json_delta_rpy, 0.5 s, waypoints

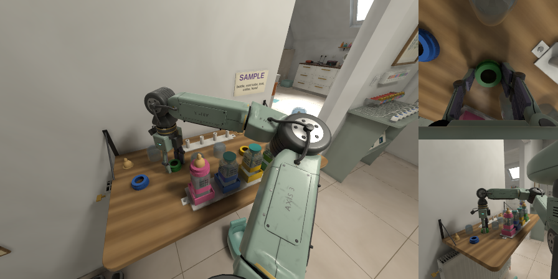R 575 269 21, 0 0 -100, 98 -21 0, 53. Base. Camera 241 26 405, 79 24 -57, 29 -96 0

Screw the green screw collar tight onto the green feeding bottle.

{"arm": {"position": {"x": 10.8, "y": -43.1, "z": 69.6}, "rotation": {"roll": 0.2, "pitch": -0.1, "yaw": 20.7}, "grip": 0.43}, "base": {"forward": 0.0, "left": 0.2, "turn_left": 0.0}}
